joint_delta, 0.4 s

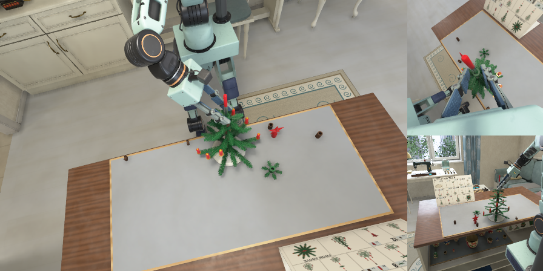R joints 7 15 -16 100 42 71 -105, 519 -15 308, 23 52 -82, 91 -41 0, 34. Torso joints 336. Camera 842 -82 849, -44 -1 -90, 23 97 -13

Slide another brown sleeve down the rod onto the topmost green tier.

R507421493555470524503499
